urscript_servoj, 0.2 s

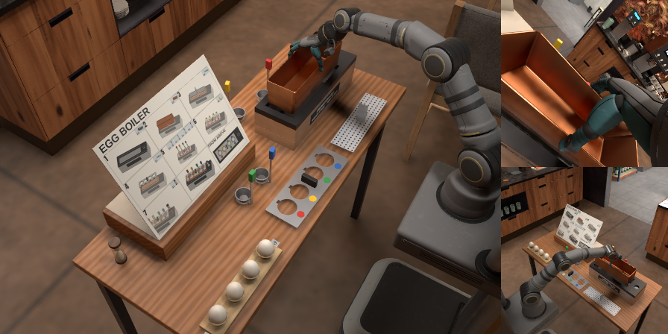R joints 25 41 8 65 11 39 -27, 641 -169 206, 1 0 -100, 100 -2 1, 81, tips 12 -12 102, 18 96 99, 4 96 101. Torso joints 548. Base. Camera 108 962 1180, 35 -54 -77, -84 -54 -1
servoj([0.4415, 0.7205, 0.1317, 1.1274, 0.1982, 0.6865, -0.4695])
rq_move(0)
set_thumb([0.012, -0.012, 0.102])
set_index([0.018, 0.096, 0.099])
set_middle([0.004, 0.096, 0.101])
set_torso([0.548])
set_base([0.000, 0.000, 0.0000])

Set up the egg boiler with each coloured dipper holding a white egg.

servoj([0.4476, 0.7323, 0.1409, 1.1583, 0.2020, 0.6408, -0.4935])
rq_move(1)
set_thumb([0.012, 0.007, 0.105])
set_index([0.018, 0.084, 0.103])
set_middle([0.004, 0.084, 0.103])
